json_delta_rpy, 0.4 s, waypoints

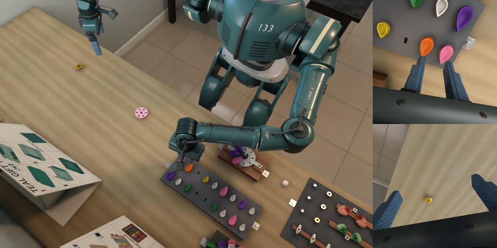R 360 -481 216, 1 0 -100, 76 65 1, 110. L 504 42 69, 0 0 -100, 16 -99 0, 29. Base. Camera 806 255 962, -40 -29 -87, -59 81 1

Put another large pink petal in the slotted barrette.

{"right": {"position": {"x": -0.6, "y": 0.3, "z": 0.1}}, "left": {"position": {"x": 24.6, "y": -16.7, "z": -14.0}, "rotation": {"roll": -0.2, "pitch": -0.4, "yaw": -8.8}}, "base": {"forward": 0.1, "left": 0.3, "turn_left": 0.0}}
